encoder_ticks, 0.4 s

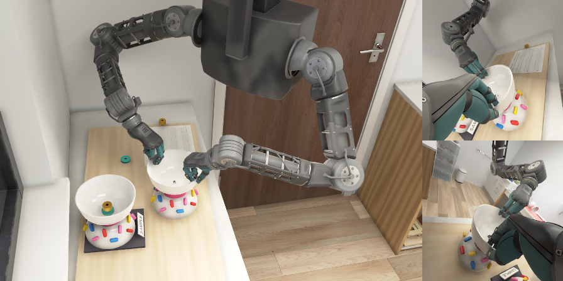R joints 17 67 -43 129 87 -55 -49, 326 -161 169, 0 8 -100, 0 100 8, 2, tips 15 41 124, 23 58 126, 6 57 126, -10 43 56. L joints 18 33 -45 125 61 -74 -33, 328 14 174, 0 -8 -100, 2 100 -8, 2, tips 15 -41 124, 24 -58 126, 6 -57 126, -10 -43 56. Torso joints 458. Base. Camera 1212 577 1183, -67 -39 -63, -54 84 4
2237,2809,1558,3511,3039,1424,1492,2,15,41,124,23,58,126,6,57,126,-10,43,56,2250,2429,1538,3467,2739,1207,1671,2,15,-41,124,24,-58,126,6,-57,126,-10,-43,56,458,0,0,2048

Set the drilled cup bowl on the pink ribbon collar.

2248,2821,1572,3526,3055,1411,1505,29,15,25,124,23,70,125,6,70,125,-10,40,61,2264,2430,1545,3483,2749,1188,1688,30,15,-25,124,23,-71,125,6,-71,125,-10,-41,61,458,0,0,2048
